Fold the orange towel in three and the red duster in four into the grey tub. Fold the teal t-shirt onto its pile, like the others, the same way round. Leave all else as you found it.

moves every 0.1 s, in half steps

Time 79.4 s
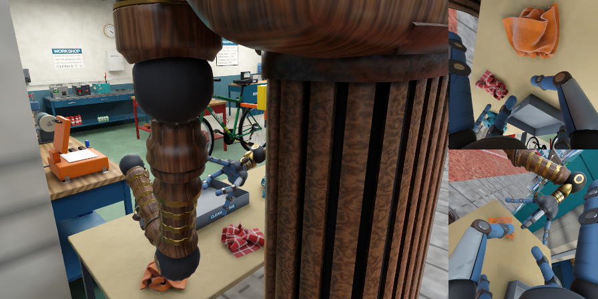C517 R483631531428531437434500575061t500460679i646500658m500540679r357500660e619583521 L438655505530594518419535452050t500535679i643500660m500465679r356500659e467619405

L495482503496496506500e479496503
L496482500496494506500e477496503
L495484498496494506500e478496500
L496488497496494506500e478496500
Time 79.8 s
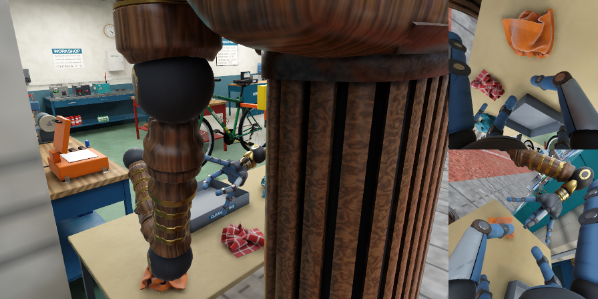C517 R483631531428531437434500575061t500460679i646500658m500540679r357500660e619583521 L437652506524596517420529448050t500535679i643500660m500465679r356500659e462618404

L497490495495494507500e478498500
L496490493495494507500e477498498
L496492493495494507500e476496496
L497494490495494507500e478496495
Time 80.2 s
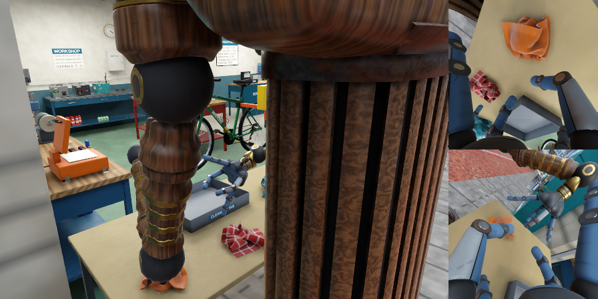C517 R483631531428531437434500575061t500460679i646500658m500540679r357500660e619583521 L436651505518598513421522443050t500535679i643500660m500465679r356500659e458618403

L498496487495494507500e479498493
L499498485495494507500e479498493
L499502485495494507500e480498490
L500504482495494507500e480498490
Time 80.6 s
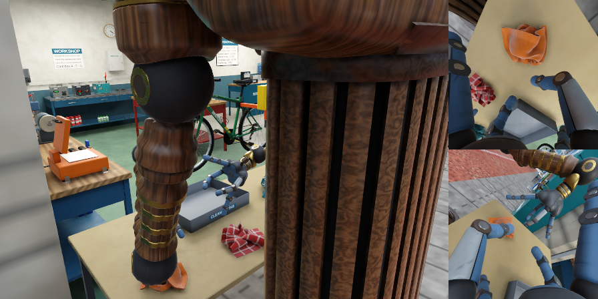C517 R483631531428531437434500575061t500460679i646500658m500540679r357500660e619583521 L436651502511599510423515438050t500535679i643500660m500465679r356500659e454618400

L501504479495494507500e480498490
L503506479494494505500e479498488
L503508479494494505500e479498488
L505508478494494505500e479498488
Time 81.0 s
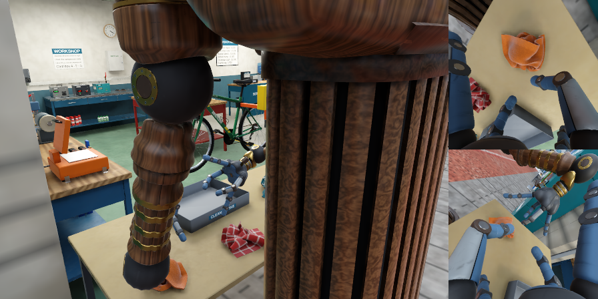C517 R483632531428531437434500575061t500460679i646500658m500540679r357500660e619583521 L436653498506600506425508434050t500535679i643500660m500465679r356500659e450618397

L506506479494492505500e479496488
L507502483496490506500e475496490
L508498489499486507500e471494492
L510492497503480505500e464490495
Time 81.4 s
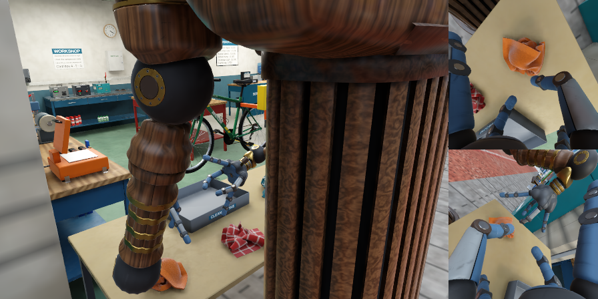C517 R483631531428531437434500575061t500460679i646500658m500540679r357500660e619583521 L438653495500600504432503427050t500535679i643500660m500465679r356500659e446618394

L513486505504476505500e458486501
L513482509505474502500e455482504
L514480511507474501500e455482504
L516480510509474500500e457482503
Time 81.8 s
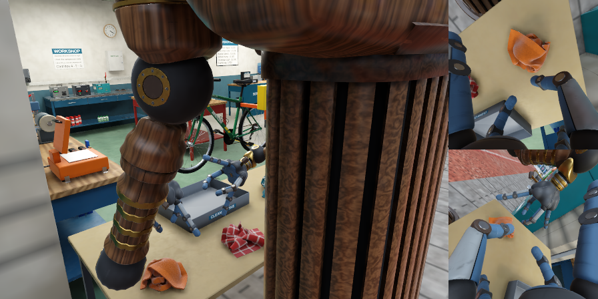C517 R483632531428531437434500575061t500460679i646500658m500540679r357500660e619583521 L441650498496600509448505415050t500535679i643500660m500465679r356500659e437615394

L518482509508476498500e458480505
L517484507507476496500e460480504
L517486503507476496500e462480503
L516488501507476496500e462480503
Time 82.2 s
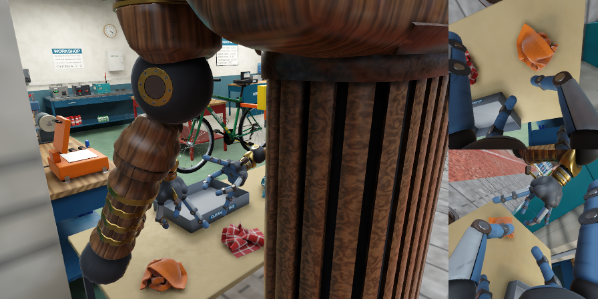C517 R483631531428531437434500575061t500460679i646500658m500540679r357500660e619583521 L445646500495599514466511407050t500535679i643500660m500465679r356500659e429611394

L515490499506476495500e462478505
L518492496505476496500e464478504
L517494494505478496500e466478503
L515496490502478495500e466480503
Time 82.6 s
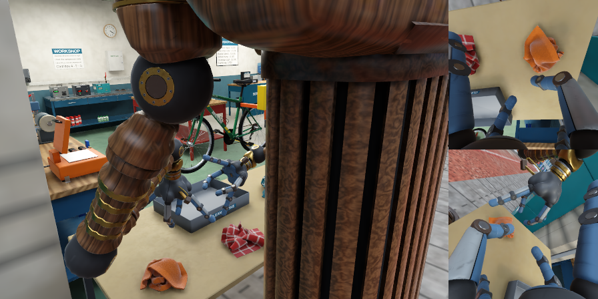C517 R483632531428531437434500575061t500460679i646500658m500540679r357500660e619583521 L449645500495599516484515402050t500535679i643500660m500465679r356500659e421606394

L515498486502478495500e468480502
L515500486502478495500e469478500
L514502482501480493500e469478500
L513504480499480494500e470480499
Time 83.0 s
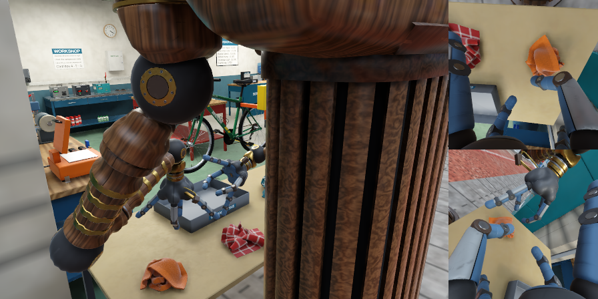C517 R483632531428531437434500575061t500460679i646500658m500540679r357500660e619583521 L452646497496599516501516401050t500535679i643500660m500465679r356500659e414602393

L512504479499480494500e473480500
L511504477500480496500e473478500
L510506475498480496500e475480499
L510508475497480495500e478480500
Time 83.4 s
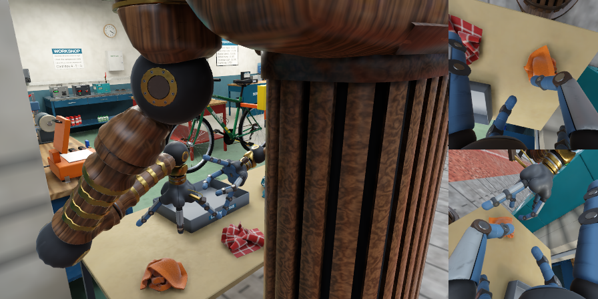C517 R483631531428531437434500575061t500460679i646500658m500540679r357500660e619583521 L455647492496599515518515403050t500535679i643500660m500465679r356500659e408598392

L507510474497482495500e477480498
L507510474496482495500e477482498
L506508472496482495500e479482499
L506508472496484495500e480482496
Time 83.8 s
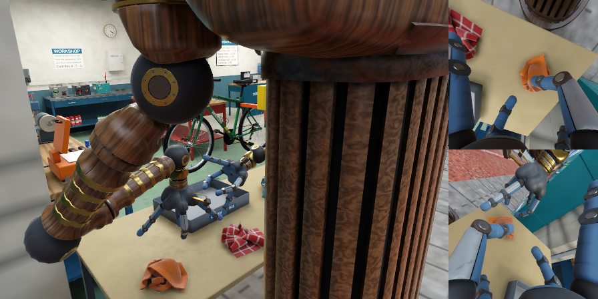C517 R483631531428531437434500575061t500460679i646500658m500540679r357500660e619583521 L456650487498599512532512406050t500535679i643500660m500465679r356500659e403594391

L504508471496484497500e480482496
L504508471496484497500e480484496
L504510471496484497500e483484497
L503508474496484495500e485484496
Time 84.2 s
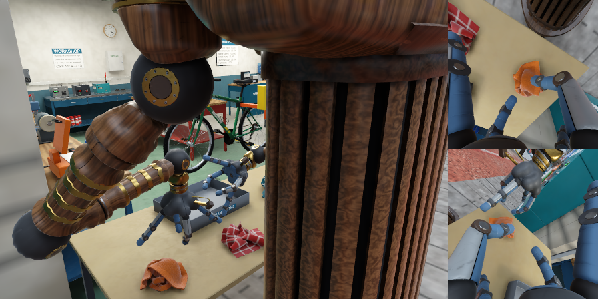C517 R483631531428531437434500575061t500460679i646500658m500540679r357500660e619583521 L457652481498600509544509410050t500535679i643500660m500465679r356500659e399591390

L503508474496486495500e486486498
L500508473495486498500e486486498
L502508472495486498500e488488499
L501506475497488499500e490488498
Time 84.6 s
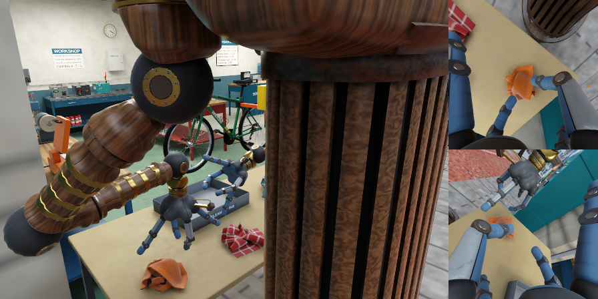C517 R483632531428531437434500575061t500460679i646500658m500540679r357500660e619583521 L458654475499600505553505416050t500535679i643500660m500465679r356500659e396588388

L500506478497490499500e490488498
L501506479496490497500e491488500
L501506479496490497500e491490500
L499504480497492499500e493492499
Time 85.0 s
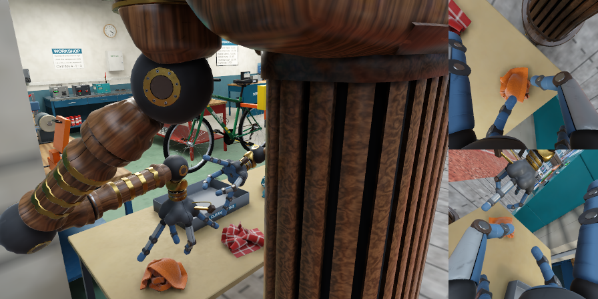C517 R483632531428531437434500575061t500460679i646500658m500540679r357500660e619583521 L458655471500600503560502420050t500535679i643500660m500465679r356500659e394585387

L500504482497492499500e493492499
L500504482497492499500e494492501
L499502485497494499500e496494500
L500502487498496501500e496496502
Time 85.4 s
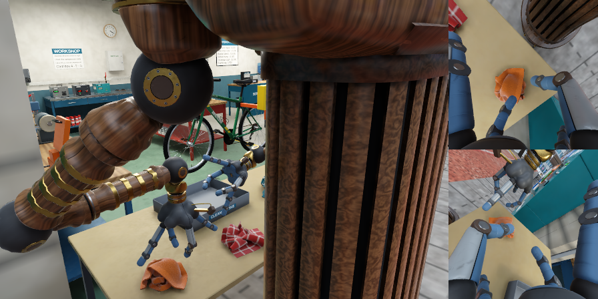C517 R483631531428531437434500575061t500460679i646500658m500540679r357500660e619583521 L458656468500600501564501423050t500535679i643500660m500465679r356500659e393584387

L499502489498496501500e496496502
L500500491e498496501
L499500494499498498500e498496501
hold
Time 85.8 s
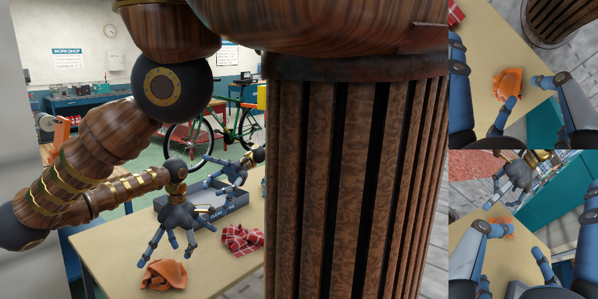C517 R483632531428531437434500575061t500460679i646500658m500540679r357500660e619583521 L458657467500600500566500425050t500535679i643500660m500465679r356500659e392583386

L500500496500498500500
hold
hold
L501520497
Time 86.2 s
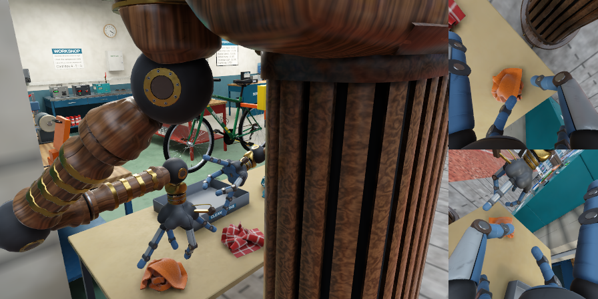C517 R483631531428531437434500575061t500460679i646500658m500540679r357500660e619583521 L458657467500600500566500425050t500535679i643500660m500465679r356500659e392583386

L501544497
L504564498
L504578498e518520500
L504584498e519520502
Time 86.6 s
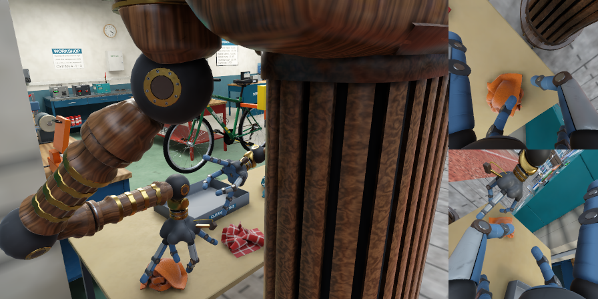C517 R483631531428531437434500575061t500460679i646500658m500540679r357500660e619583521 L458673467500600499566500425050t500535679i643500660m500465679r356500659e395587386

L504584498e521522503
L504578498
L502568499
L502552499
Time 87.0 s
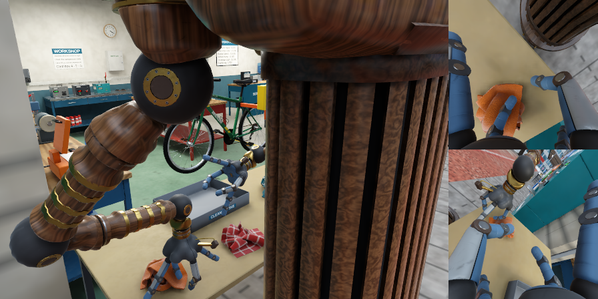C517 R483631531428531437434500575061t500460679i646500658m500540679r357500660e619583521 L459690468500600499566500425050t500535679i643500660m500465679r356500659e400592386

L501536497
L501518497
hold
hold
hold
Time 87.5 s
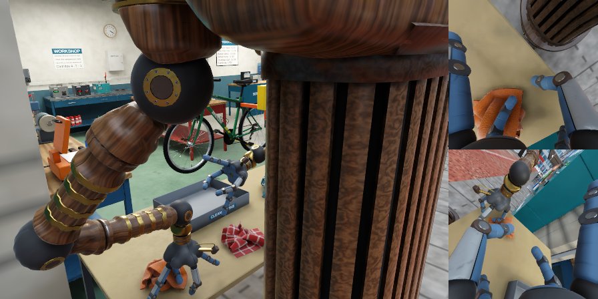C517 R483631531428531437434500575061t500460679i646500658m500540679r357500660e619583521 L459693468500600500566500425050t500535679i643500660m500465679r356500659e402594386

L501502497
L501506497
L501506497
L499506498
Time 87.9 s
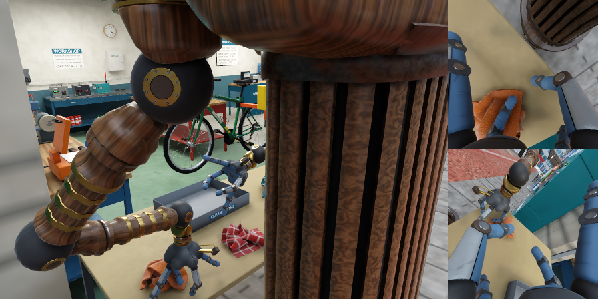C517 R483631531428531437434500575061t500460679i646500658m500540679r357500660e619583521 L460695468500600500566500425050t500535679i643500660m500465679r356500659e402594386

L499508498
L499508498
L501506497
L501506497
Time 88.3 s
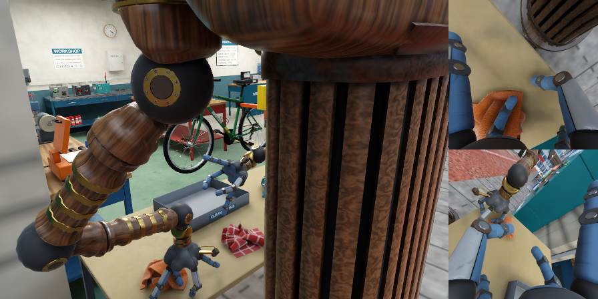C517 R483631531428531437434500575061t500460679i646500658m500540679r357500660e619583521 L459696468500600500566500425049t500535679i643500660m500466678r356500659e403595386

L499498498
L500498496
hold
Lm500499501
hold
Lm500498501
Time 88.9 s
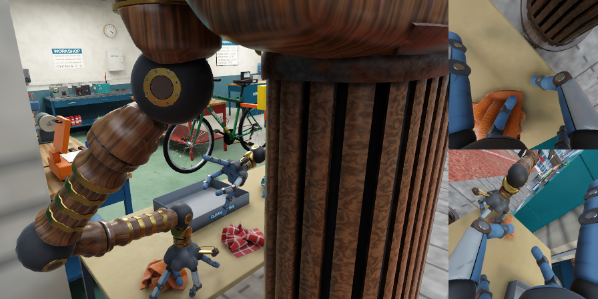C517 R483631531428531437434500575061t500460679i646500658m500540679r357500660e619583521 L459696468500600500566500425049t500535679i643500660m500466679r356500659e403595385

L503500496
L505500493
L509500487
L515502481
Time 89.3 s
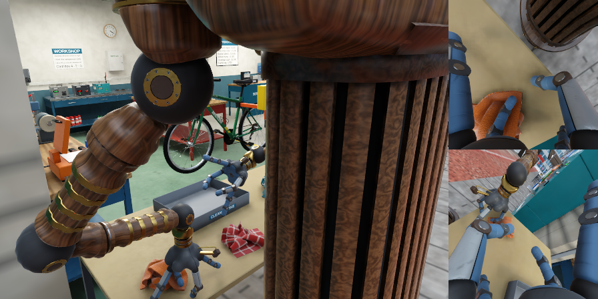C517 R483632531428531437434500575061t500460679i646500658m500540679r357500660e619583521 L461696466500600500566500425051t500535679i643500660m500464679r356500659e403595385

L519502480
L518500478
L520502477
L521502479
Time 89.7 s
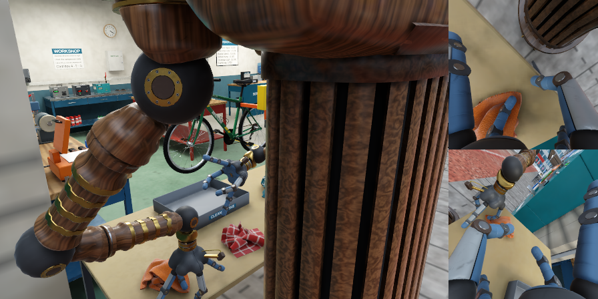C517 R483631531428531437434500575061t500460679i646500658m500540679r357500660e619583521 L465696462500600501566501425051t500535679i643500660m500464679r356500659e404596383

L519502480m500501500
L516502479
L515502481
L513502485
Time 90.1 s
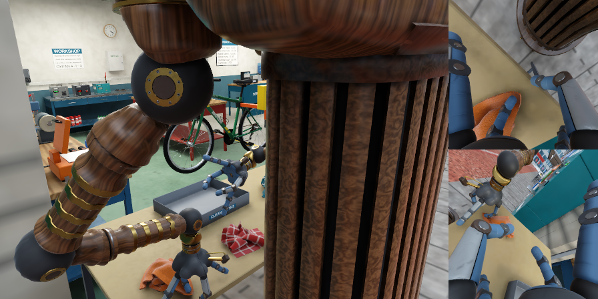C517 R483631531428531437434500575061t500460679i646500658m500540679r357500660e619583521 L468696459500600501566501425050t500535679i643500660m500465679r356500659e404597381

L510500488
hold
L502502495
hold
hold
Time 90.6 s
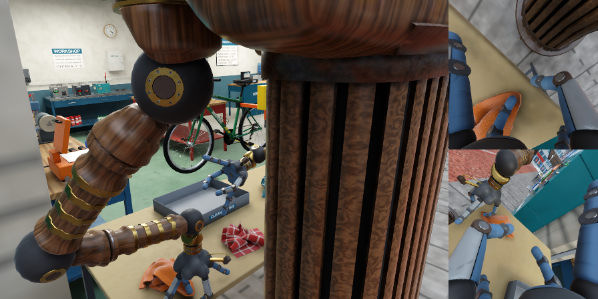C517 R483631531428531437434500575061t500460679i646500658m500540679r357500660e619583521 L469696458500600500566500425050t500535679i643500660m500465679r356500659e405597381

hold
L499482498t500504500m499496501
L498466501m499495501
L494458505m500496500
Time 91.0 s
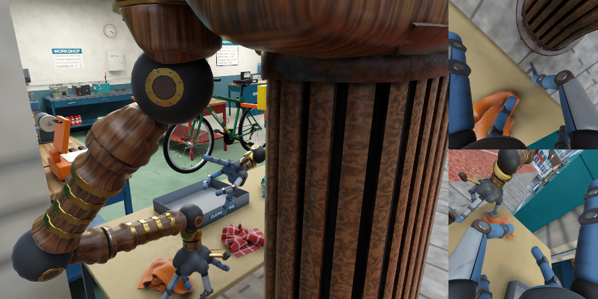C517 R483631531428531437434500575061t500460679i646500658m500540679r357500660e619583521 L469691458500600500566500425057t500538679i643500660m499462680r356500659e404596381

L490456507
L482460518
L474470528
L468480534
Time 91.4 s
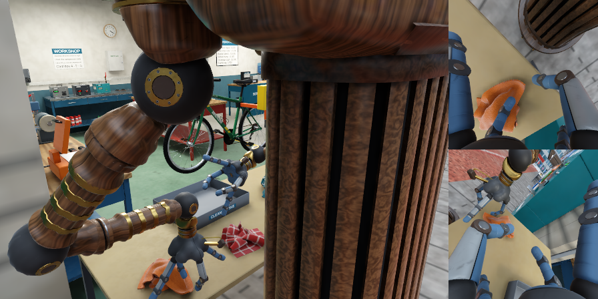C517 R483631531428531437434500575061t500460679i646500658m500540679r357500660e619583521 L464683464500600500566500425058t500539679i643500660m500461679r356500659e401594382

L467486536e490486525
L471492532m500501500
L476496523
L486498512
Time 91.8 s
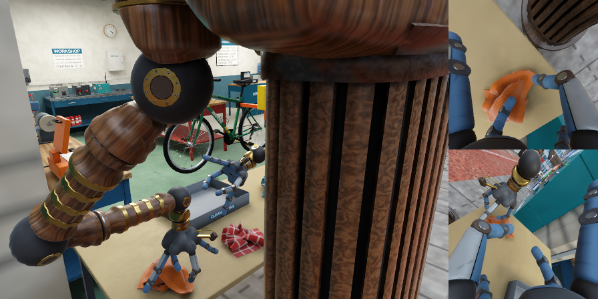C517 R483632531428531437434500575061t500460679i646500658m500540679r357500660e619583521 L458682470500600500566500425058t500539679i643500660m500461679r356500659e400592386

hold
hold
L501498497
L502500495i502500498m500501500r498500498
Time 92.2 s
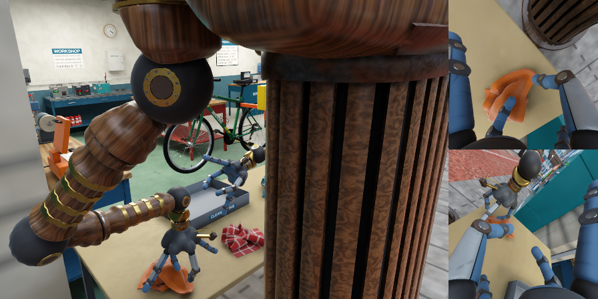C517 R483631531428531437434500575061t500460679i646500658m500540679r357500660e619583521 L458682470500600500566500425058t500539679i643500660m500462679r356500659e400592386

L508510480t500499500i504500497r497500497
L513522467
L512530470i502500498
L508534480i501500499
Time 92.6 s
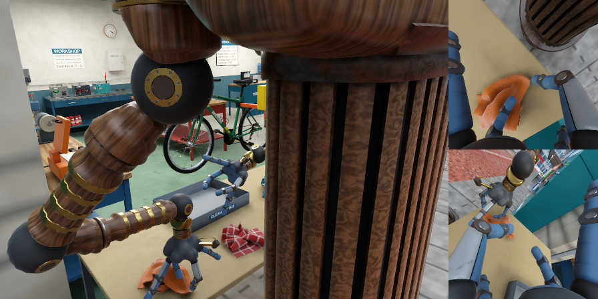C517 R483631530428531437434500575061t500460679i646500658m500540679r357500660e619583521 L460687465500600500566500425056t500538679i646500657m500462679r356500660e401593383

L502540490
L502540495
L499524498
hold
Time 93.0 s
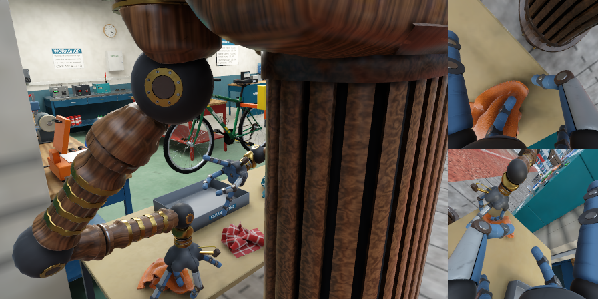C517 R483632531428531437434500575061t500460679i646500658m500540679r357500660e619583521 L460694465500600500566500425056t500538679i646500657m500462679r356500660e403596382

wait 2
L501500497
hold
L501506497
L499510498
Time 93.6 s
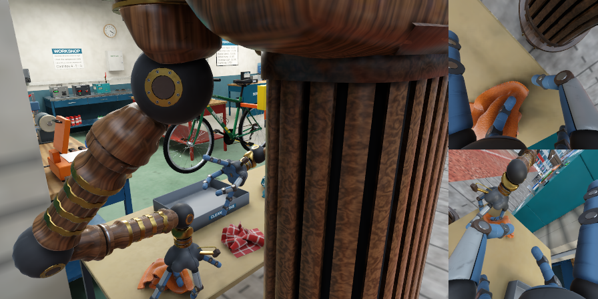C517 R483631531428531437434500575061t500460679i646500658m500540679r357500660e619583521 L461695465500600500566500425056t500538679i646500657m500462679r356500660e403596382

hold
hold
L500500496m500499500
hold
L501502497
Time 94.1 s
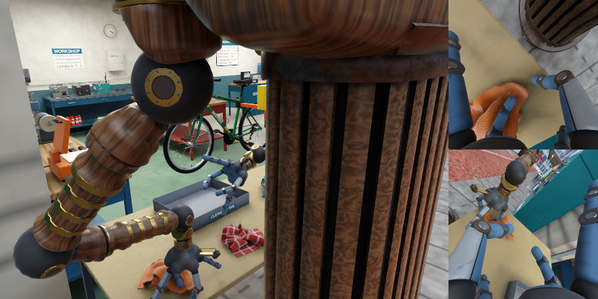C517 R483631531428531437434500575061t500460679i646500658m500540679r357500660e619583521 L460696465500600500566500425056t500538679i646500657m500463679r356500660e403596382

hold
L501502497
hold
L500502496m500499501
hold
L501502497
hold
Lt500497500m500501501r498500498
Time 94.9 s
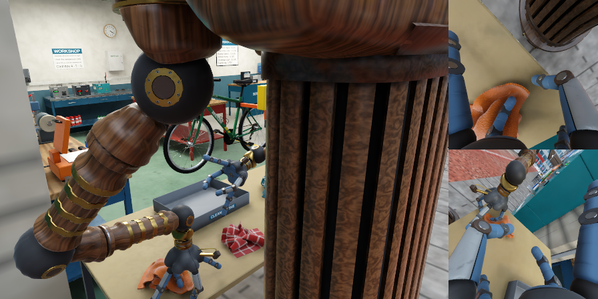C517 R483631531428531437434500575061t500460679i646500658m500540679r357500660e619583521 L460696465500600500566501425055t500538679i646500657m500463678r356500660e404596382

Lt500492500m500507500
Lt500488500m500511500
Lt500488500m500512500
Lt500497499i499500501m500504499
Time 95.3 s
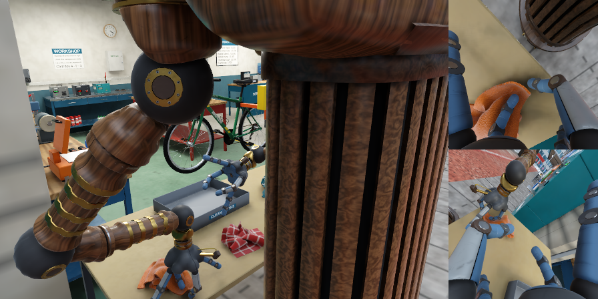C517 R483632531428531437434500575061t500460679i646500658m500540679r357500660e619583521 L460696465500600500566501425032t500525679i646500657m500474678r357500661e404596382

Lt500488494i495500504m500517492r500500499
Lt500498500i499500500m500503501r497500497
Lt500494498i499500501m500508497r497500498
L499500498t500487493i495500504m500518489r499500499
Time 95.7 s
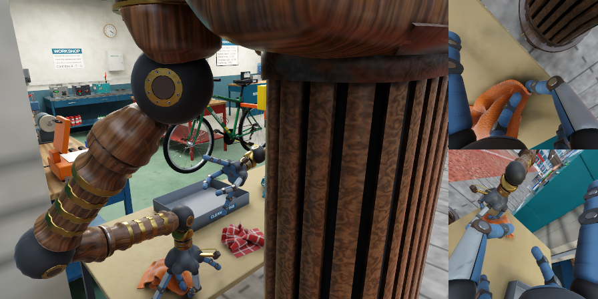C517 R483631531428531437434500575061t500460679i646500658m500540679r357500660e619583521 L461696465500600500566500425017t500519676i644500659m500482675r358500661e404596382

L499502498t500477486i493500506m500530479r504500503
Lt500484491i492500506m500521487r508500506
Lt500492496i492500506m500512493r508500506
L498502496t500494497i492500505m500509495r508500506
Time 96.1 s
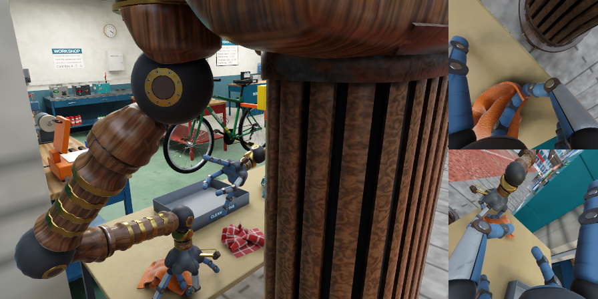C517 R483631531428531437434500575061t500460679i646500658m500540679r357500660e619583521 L461697465500600500566500425001t500511673i634500667m500491671r365500667e404596382

Lt500497499i492500505m500505498r508500505
L501502497t500499500i492500505m500501501r508500505
Lt500500501i492500505m500498503r508500505
L501502497t500501502i492500505m500496504r508500505
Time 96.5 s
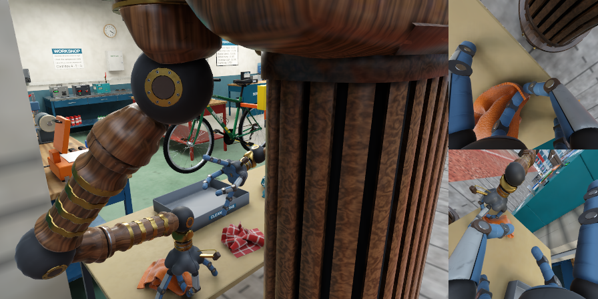C517 R483631531428531437434500575061t500460679i646500658m500540679r357500660e619583521 L461697465500600500566500425003t500513675i625500673m500491672r375500673e404597382

L499502498t500502502i492500504m500494504r505500503
L499504498i499500500m500493504r499500499
Lt500503502i506500497m500493504r495500496
Li511500494r492500495
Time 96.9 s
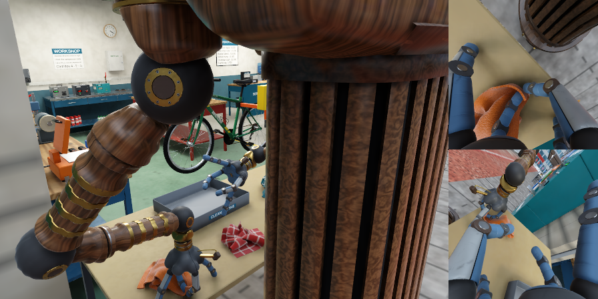C517 R483631531428531437434500575061t500460679i646500658m500540679r357500660e619583521 L461697465500600500566500425004t500513676i624500673m500489674r375500673e404597382

Lt500504502i511500493m500493504r490500494
Li510500494r490500494
Lt500504503i509500494r492500494
Lt500504503i507500495m500493505r494500495
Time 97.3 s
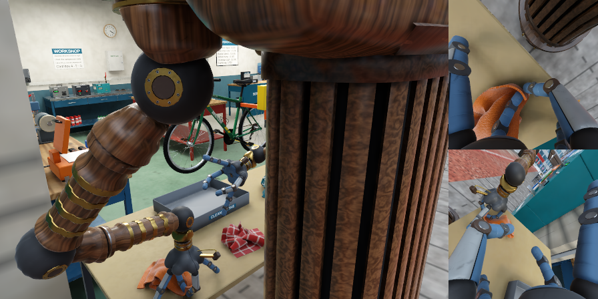C517 R483631531428531437434500575061t500460679i646500658m500540679r357500660e619583521 L461697465500600500566500425005t500513676i637500665m500488674r364500666e404597382

Li504500496r495500496
L498504496i504500497m500493504r495500497
hold
Li502500498r498500498
Li501500499
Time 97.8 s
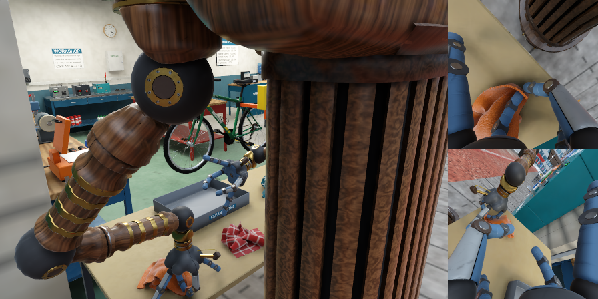C517 R483631531428531437434500575061t500460679i646500658m500540679r357500660e619583521 L461697465500600500566500425006t500514677i641500662m500488675r359500662e404597382

Lr499500499
hold
Lr499500499
Lt500501501m500497502
Lt500493496i497500503m500509495r503500502
Lt500483489i492500506m500522485r507500505
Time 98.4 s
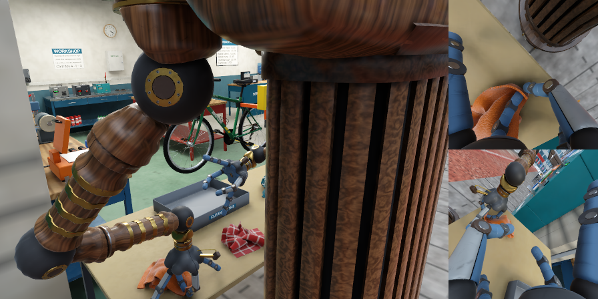C517 R483631531428531437434500575061t500460679i646500658m500540679r357500660e619583521 L460697465500600500566500425004t500512676i642500661m500489674r358500661e404597382

L501504497t500477483m500531476r508500506
Lt500479485i492500506r508500506
L501504497i492500505r508500505
Li492500505m500529478r508500505
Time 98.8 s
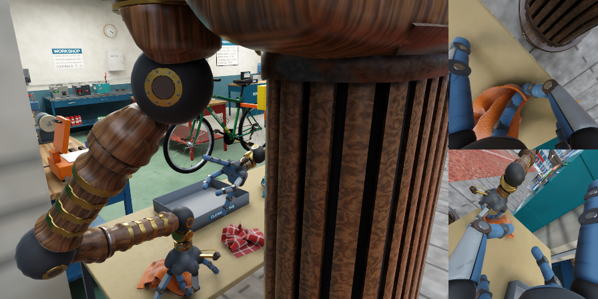C517 R483631531428531437434500575061t500460679i646500658m500540679r357500660e619583521 L460697465500600500566500425000t500510675i633500668m500490673r368500668e404597382

L500504496i492500505r508500505
L501506497i492500505r508500504
Li491500505r508500504
Li494500503r507500504
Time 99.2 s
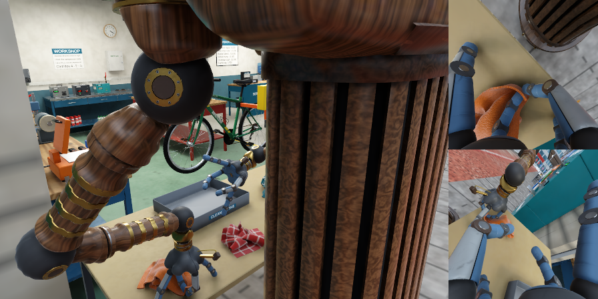C517 R483631531428531437434500575061t500460679i646500658m500540679r357500660e619583521 L460697465500600500566500425000t500510675i622500674m500490673r378500673e404597382

hold
L500504496i497500501r505500503
Li497500501
Li497500501
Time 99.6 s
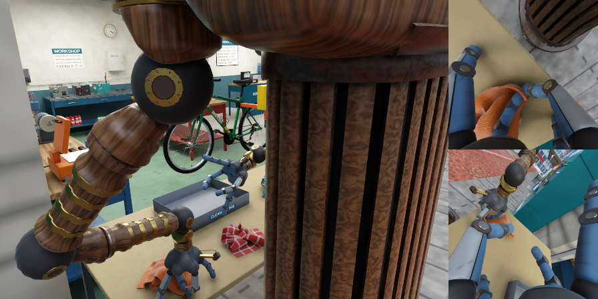C517 R483631531428531437434500575061t500460679i646500658m500540679r357500660e619583521 L460697465500600500566500425000t500510675i616500677m500490673r383500677e404597382

hold
hold
L501506497
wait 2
L498484501
L495464503
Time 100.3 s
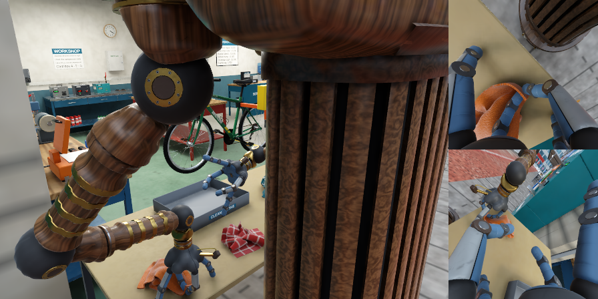C517 R483632531428531437434500575061t500460679i646500658m500540679r357500660e619583521 L460695465500600500566500425000t500510675i616500677m500490673r384500677e404596382

L488444508
L486430513
L483424515m500529477e477474516
L480424519
